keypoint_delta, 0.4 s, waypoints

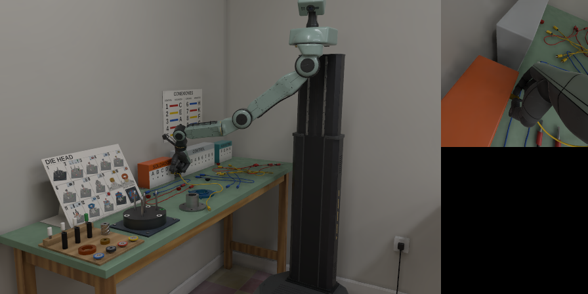R -262 542 2184, -41 90 -13, 49 34 81, 0, tips 19 43 128, 24 68 132, 8 55 75, -14 52 67. Base. Camera 586, 0 18 98, 100 0 0

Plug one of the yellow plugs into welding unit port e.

R504501498498499500498499500t508525485i506475481m500500500r500500500 B500500499
